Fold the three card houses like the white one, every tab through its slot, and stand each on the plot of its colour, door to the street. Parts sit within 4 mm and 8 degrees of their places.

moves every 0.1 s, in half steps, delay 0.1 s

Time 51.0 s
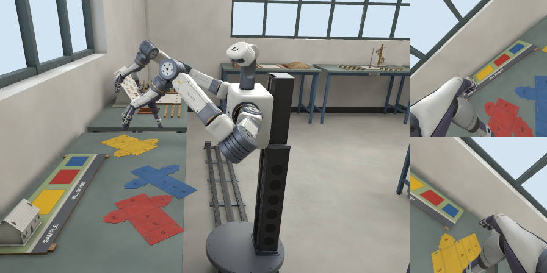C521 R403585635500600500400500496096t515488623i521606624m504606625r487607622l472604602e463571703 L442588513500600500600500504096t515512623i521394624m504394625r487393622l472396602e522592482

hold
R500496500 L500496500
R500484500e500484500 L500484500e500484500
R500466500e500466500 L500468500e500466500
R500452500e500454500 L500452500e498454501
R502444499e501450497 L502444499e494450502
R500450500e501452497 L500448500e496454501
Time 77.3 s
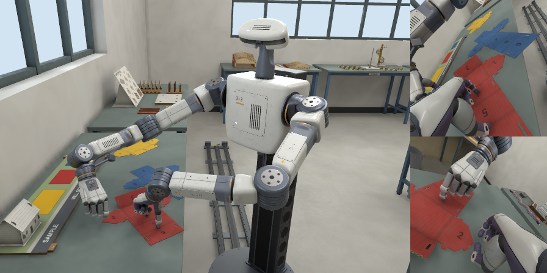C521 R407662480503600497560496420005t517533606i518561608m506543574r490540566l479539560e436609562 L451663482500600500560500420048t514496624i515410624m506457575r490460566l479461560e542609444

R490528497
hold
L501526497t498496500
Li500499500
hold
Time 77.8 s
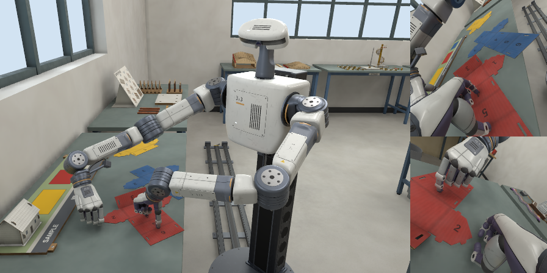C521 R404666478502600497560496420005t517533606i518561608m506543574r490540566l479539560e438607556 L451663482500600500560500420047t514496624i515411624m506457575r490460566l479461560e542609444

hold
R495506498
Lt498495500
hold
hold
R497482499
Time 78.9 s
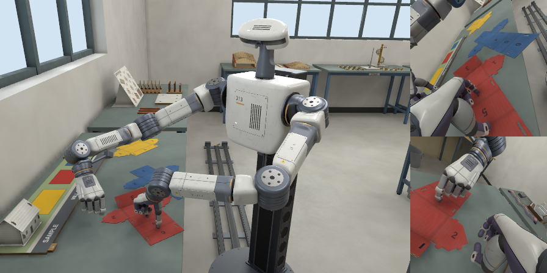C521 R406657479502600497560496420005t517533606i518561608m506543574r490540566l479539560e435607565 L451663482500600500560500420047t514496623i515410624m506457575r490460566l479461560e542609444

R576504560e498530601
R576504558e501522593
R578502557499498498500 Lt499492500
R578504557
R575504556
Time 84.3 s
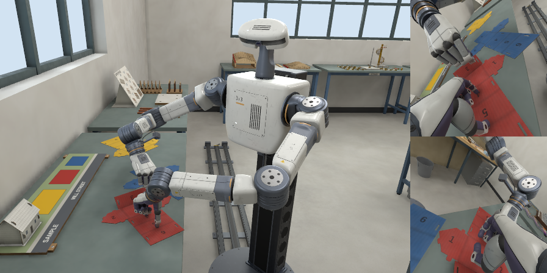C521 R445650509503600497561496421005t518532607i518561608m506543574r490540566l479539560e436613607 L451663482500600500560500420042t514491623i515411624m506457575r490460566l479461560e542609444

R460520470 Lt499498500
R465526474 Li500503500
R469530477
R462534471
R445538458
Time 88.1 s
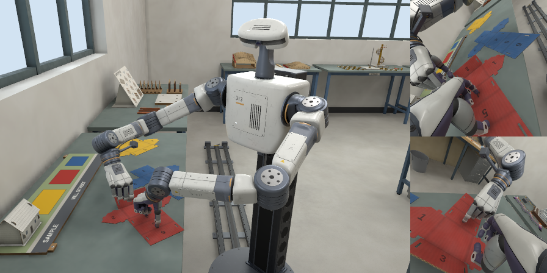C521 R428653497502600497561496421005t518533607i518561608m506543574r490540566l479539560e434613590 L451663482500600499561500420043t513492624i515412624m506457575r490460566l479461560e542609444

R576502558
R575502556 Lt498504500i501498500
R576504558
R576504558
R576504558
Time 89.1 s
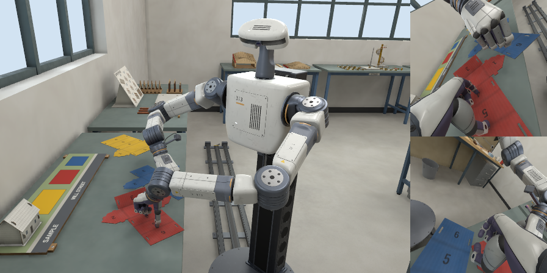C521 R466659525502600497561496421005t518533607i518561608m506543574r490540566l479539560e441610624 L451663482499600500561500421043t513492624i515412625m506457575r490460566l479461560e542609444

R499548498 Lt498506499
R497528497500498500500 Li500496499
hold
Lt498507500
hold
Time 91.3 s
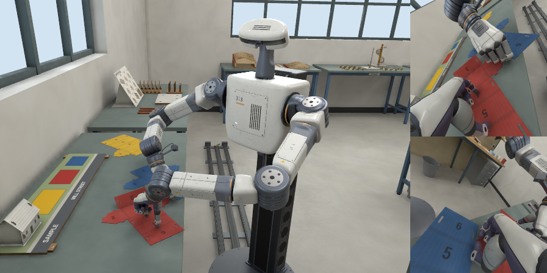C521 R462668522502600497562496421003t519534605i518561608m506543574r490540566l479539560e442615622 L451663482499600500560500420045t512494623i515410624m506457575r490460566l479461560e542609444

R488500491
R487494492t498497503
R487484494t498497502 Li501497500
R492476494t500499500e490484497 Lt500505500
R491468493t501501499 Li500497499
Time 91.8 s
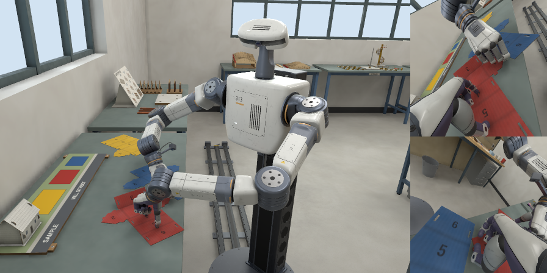C521 R460665521502600497562496421006t516532608i518561608m506543574r490540566l479539560e442615621 L451663482499600501560501420045t513493623i515410625m506457575r490460566l479461560e543609444

R488464489
R482464485 Li500498499
R476464481 Lt500504500
R471466478
R467468473
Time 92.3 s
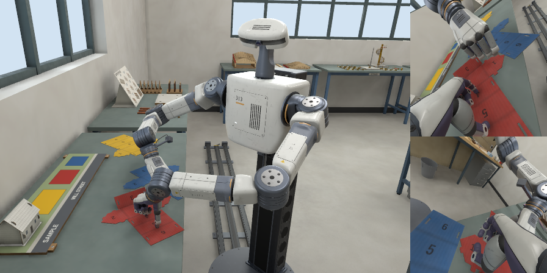C521 R457656518502600497562496421005t517533607i518561608m506543574r490540566l479539560e439612618 L451663482499600500560500420045t513494622i515410624m506457575r490460566l479461560e542609444

R464472470 Lt500503500
R459478468 Li501499500
R456488467
R453496464 Lt500502500i500500501
R453506464
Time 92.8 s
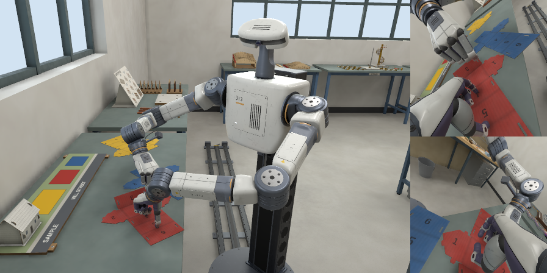C521 R448650512502600497562496421005t518533607i518561608m506543574r490540566l479539560e436612610 L451663482499600500560500420045t513493622i515409623m506457575r490460566l479461560e542609444

R453512464
R459518468 Lt501501501
R463522473
R468528475 Li501501501
R468530475 Lt500501500
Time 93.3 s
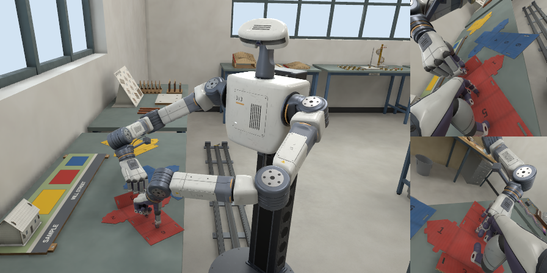C521 R438652503503600497562496421005t518533607i518561608m506543574r490540566l479539560e435614601 L451663482499600500560501420045t513493622i515410624m506457575r490460566l479461560e543609444

R453536464 Lt499501500
R436538451
R424528442 Li501501500
R421512439 Lt499502501
R418502438 Li501502500
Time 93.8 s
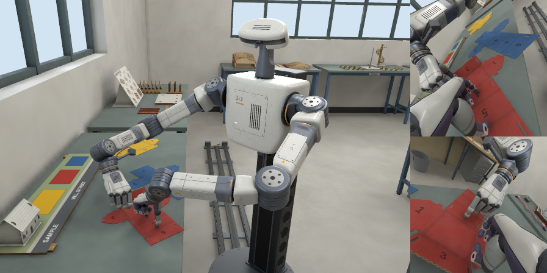C521 R425660493503600497562496421005t518533607i518561608m506543574r490540566l479539560e435616587 L451663482499600501560501420045t513493622i515410625m506457575r490460566l479461560e543609444

R418502436
R424510442
R438518452 Lt499502500i500501500
R460530470
R480534486
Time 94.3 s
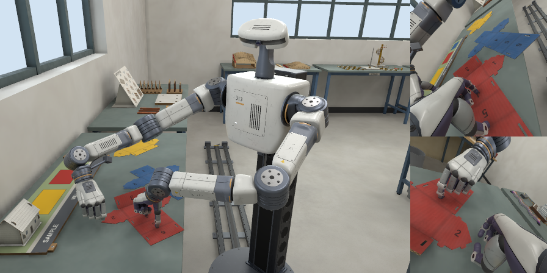C521 R405662478503600497562495421005t518533607i518561608m506543574r490540566l479539560e437608559 L451663482499600500561500420045t513493623i515410624m506457575r490460566l479461560e542609444

R490526495 Lt499503500
Li501502500
hold
R497504499 Lt499503501
Li501502501
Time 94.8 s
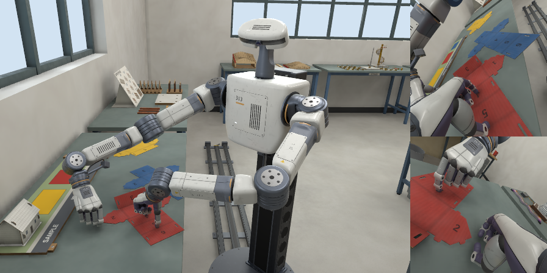C521 R404666477502600496562496421005t518533607i518561608m506543574r490540566l479539560e439606553 L451663482499600500560500420045t513494622i515410623m506457575r490460566l479461560e542609444

hold
Lt498503500
R497506497 Lt498503500
hold
hold
Lt498504500
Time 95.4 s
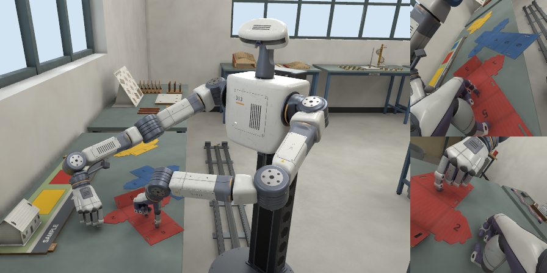C521 R404667477502600497562496421005t518533607i518561608m506543574r490540566l479539560e439606553 L451663483499600500561500420045t513494623i515411624m506457575r490460566l479461560e542609444

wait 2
R497482499 Lt498505500
R500458500
R512440511e474502558
R531440523e472510582 Lt498505500
R553462541 Lt498506500
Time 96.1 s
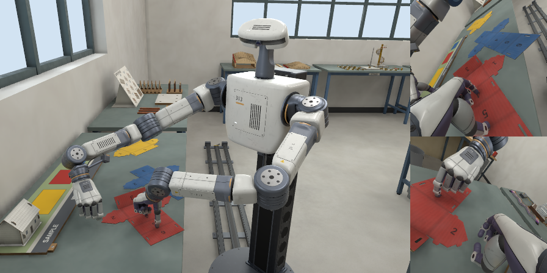C521 R405659478502600496562496421005t518533607i518561608m506543574r490540566l479539560e436606558 L451663483499600500561500420045t513494623i515411624m506457575r490460566l479461560e542609444

R569486552 Li501501500
R578500559
R578502557 Li501500500
R578504559
R578504557e506508587 Lt498506500
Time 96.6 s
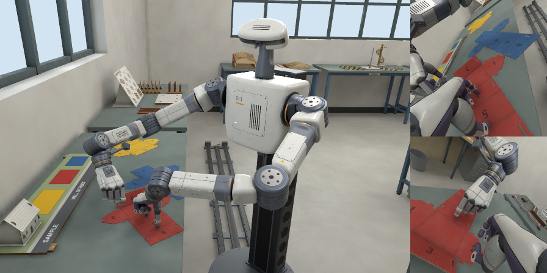C521 R422653492501600497561496421005t518533607i518561608m506543574r490540566l479539560e434613584 L451663483500600500561500420045t513495623i515412624m506457575r490460566l479461560e542609444

R578502557
R578502557 Lt498507499
R578502557
R576502558 Li501499500
R576502558
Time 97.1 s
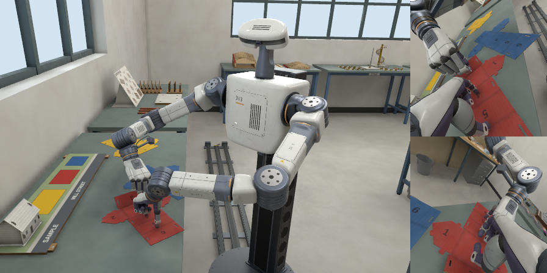C521 R443653507502600496561496421005t518533607i518561608m506543574r490540566l479539560e436614606 L451663483499600500561500420046t513495623i515411624m506457575r490460566l479461560e542609444

R576504558 Lt499507500i501499501
R575508556 Lt499506500
R569518552
R549540538
R526560520 Lt499506500
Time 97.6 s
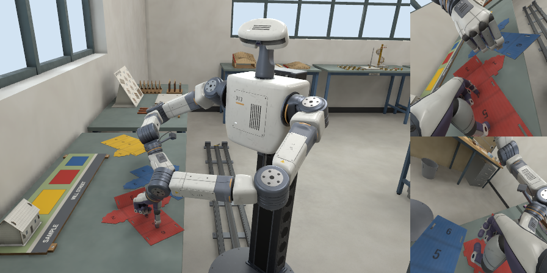C521 R462655523502600496561496421005t518533607i518561608m506543574r490540566l479539560e440610622 L451663483499600500561501420045t513494623i515411624m506457575r490460566l479461560e542609444

R508560506 Lt499505500
R499548498
R499528496 Lt498505500
R497512497
Li500499500
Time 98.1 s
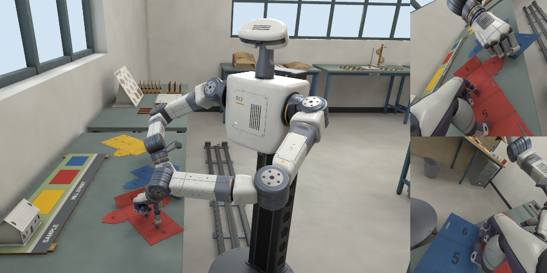C521 R466667526502600497562496421005t518533607i518561608m506543574r490540566l479539560e443613625 L451663482499600500561501420045t513494623i515411624m506457575r490460566l479461560e542609444

Lt499505500
hold
Lt499506499
hold
R497500499
Lt499505500i501498500
hold
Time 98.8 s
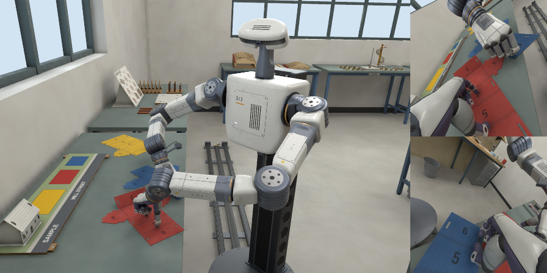C521 R466667526502600497562496421005t518533607i518561608m506543574r490540566l479539560e443613625 L451663483499600500560501420046t513494622i515411624m506457575r490460566l479461560e542609444

Lt500504500
Lt499504500
hold
R494506494 Lt499503500i500499500
R487512488
R482514485
R482510485 Lt500503500
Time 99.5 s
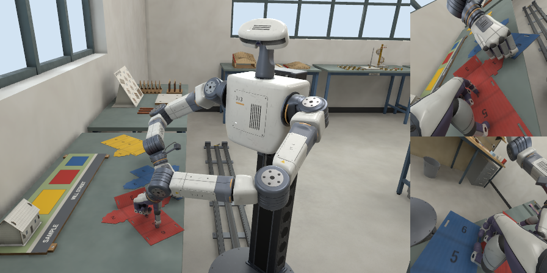C521 R465667524502600497562496421004t518533606i518561608m506543574r490540566l479539560e443614624 L451663482499600500560501420045t512494622i515410624m506457575r490460566l479461560e542609444

R480510486 Li501500500
R481508488 Lt500502500
R481508490i499501501
R486508490t498498502
R486504490t498497502 Lt500501501i501501501
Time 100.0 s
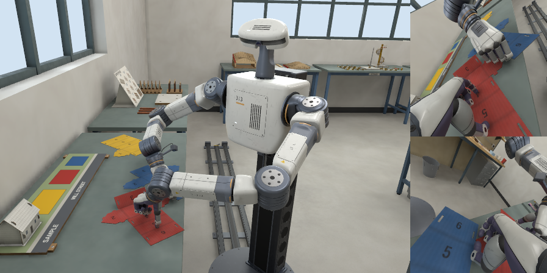C521 R462668522502600497562496421003t519534605i518562608m506543574r490540566l479539560e442615622 L451663482499600500561501420045t512494622i515410623m506457575r490460566l479461560e542609444

R486498490 Lt501501501
R487490492t498497502i500499499
R489480493t499498502 Lt500501501i502502501
R492472494t501500500 Lt499501500
R488466491t501501499
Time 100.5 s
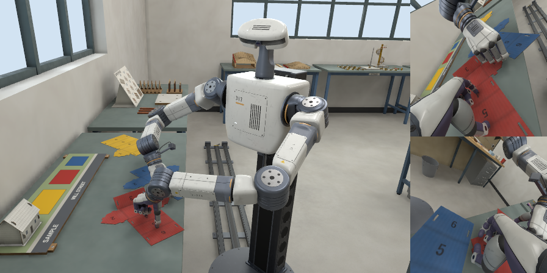C521 R460665521502600497562496421006t516531608i518561608m506543574r490540566l479539560e441615621 L451663482499600500561500420045t513493623i515410624m506457575r490460566l479461560e542609444

R485464486e485484488 Lt498502500
R479462484 Li501502500
R474464482
R470466477 Li501503500
R467470472
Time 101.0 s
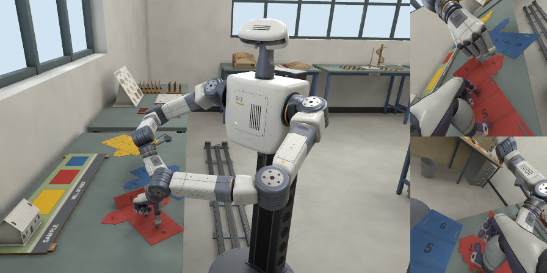C521 R455655518502600497562496421005t517532606i518561608m506543574r490540566l479539560e438612618 L451663482499600500561500421045t513493623i515410624m506457575r490460566l479461560e542609444

R461474469
R458482466 Li502503501
R456492465 Lt499502501
R453500464
R453508464
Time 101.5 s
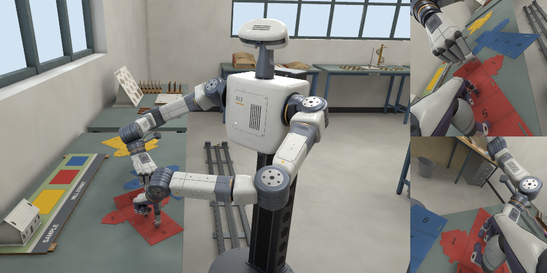C521 R446650510502600497562496421005t517532606i518561608m506543574r490540566l479539560e436612609 L451663482499600500561500421045t513494623i515411624m506457575r490460566l479461560e542609444

R456516465 Lt500502500
R461522469 Lt500503500
R467524472 Lt499503500
R470528477
R464532470 Lt499503500
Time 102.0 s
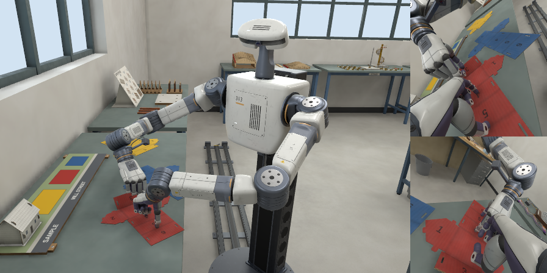C521 R436654502503600497562496421005t517532606i518561608m506543574r490540566l479539560e435614600 L451663482499600500561500421045t513494623i515411624m506457575r490460566l479461560e542609444

R445540458
R429534444 Lt499504500
R423520438
R420506437
R418500436
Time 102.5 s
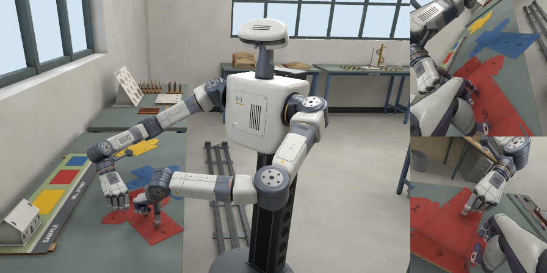C521 R421661490503600497562496421005t517532606i518561608m506543574r490540566l479539560e435616584 L451663482499600500561501421045t513494623i515411624m506457575r490460566l479461560e542609444

R424504440
R433512448
R450522461
R470532475
R486534490 Li501502500
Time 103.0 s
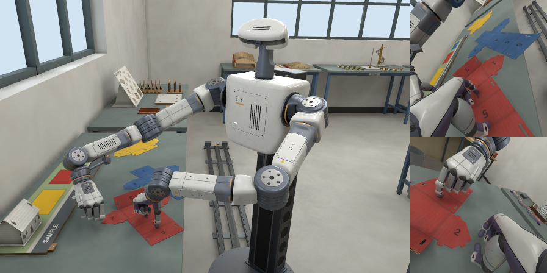C521 R405663477503600497562495421005t517532606i518561608m506543574r490540566l479539560e437607557 L451663482499600500561501421045t513494623i515411624m506457575r490460566l479461560e542609444

R492522496
hold
hold
hold
R506482504 Li501501501
R517462513
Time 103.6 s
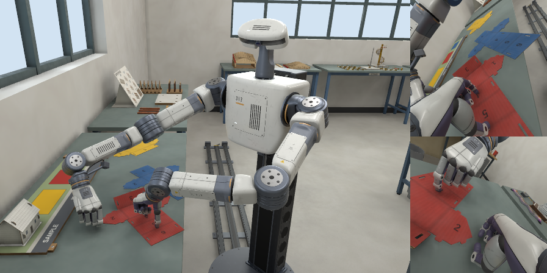C521 R404666477502600496562496421005t517532606i518561608m506543574r490540566l479539560e439605552 L451663482499600500561500421045t513494623i515411624m506457575r490460566l479461560e542609444

R536458530e473522590 Lt498504501
R553466541e477522602
R566478555
R575492562499498498500 Lt498504500
R577500566
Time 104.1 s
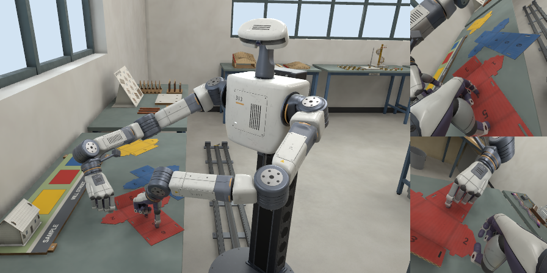C521 R414657485502600497561496421005t517532606i518561608m506543574r490540566l479539560e434611574 L451663483499600500561500420045t513494624i515412624m506457575r490460566l479461560e542609444

R577504568 Lt498505500
R577502568
R579502567 Li502500500
R577502566e509492586 Lt498506499
R577504568
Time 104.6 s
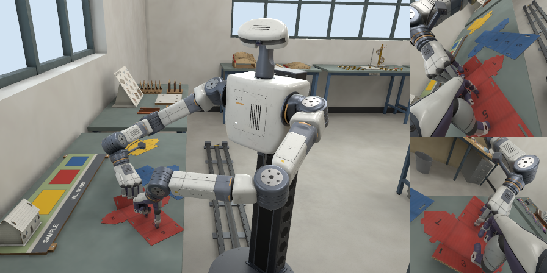C521 R435657503502600496562496422005t517532606i518561608m506543574r490540566l479539560e436615600 L451663483500600500561500421045t513494624i515412624m506457575r490460566l479461560e542609444

R567512574501498497500 Li501500500
R550524580 Li501500500
R524542585
R502554582 Lt498507500
R491548558
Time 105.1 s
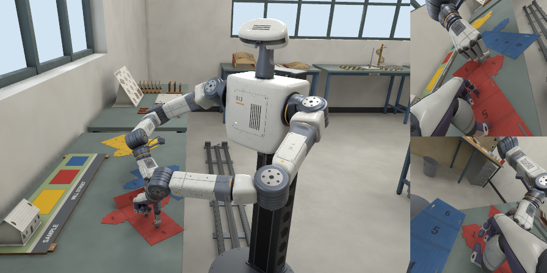C521 R450661524502600496563496422005t517532606i518561608m506543574r490540566l479539560e440611622 L451663483499600500561500421045t513494623i515411624m506457575r490460566l479461560e542609444

R492532526
R500516506 Li500499500
R508510504 Lt498506499
R513506508
R517504511 Lt498507499
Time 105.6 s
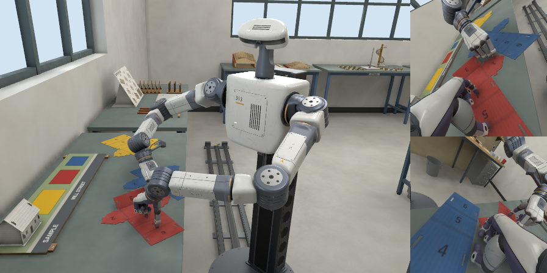C521 R449668532502600496563496422004t517533606i518561607m506543574r490540566l479539560e443608630 L451663483500600499561500420046t512495624i515411624m506457575r490460566l479461560e542609444

R517504513t501500501
R515504512
R510498505i500500501 Lt499506500
R506490494t501499502 Li501499501
R517488477t500499501 Lt500505500
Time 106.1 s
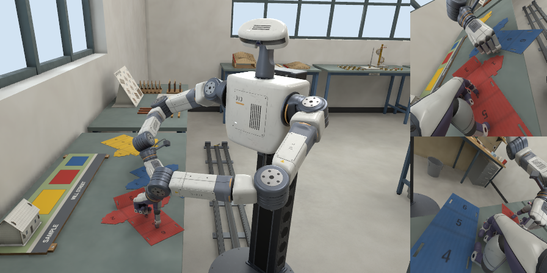C521 R454668535502600497563496422004t518533606i518561608m506543574r490540566l479539560e443606633 L451663483499600500561500420046t512495623i515411624m506457575r490460566l479461560e542609444

R538492459 Lt499505500
R551500452t500500499
R550504457 Lt499505499
R534504471 Li500499500
hold
